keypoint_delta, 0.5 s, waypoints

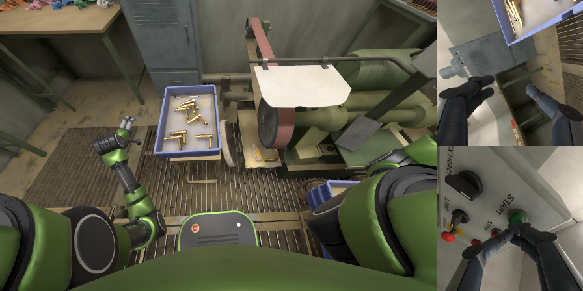R 783 145 421, 39 0 92, -65 -71 28, 0, tips 0 -3 144, 12 5 146, -12 6 146. L -449 575 484, -6 27 96, -41 87 -27, 51, tips 0 35 145, 12 -34 147, -12 -34 147. Base. Head -4 58. Camera 1284, 0 85 53, 100 0 0

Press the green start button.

R500500511499499500499499500t500500500i500499500m500499499 L500500500498504499502496501t500500500i500500500m500500500 B500500500 E500500
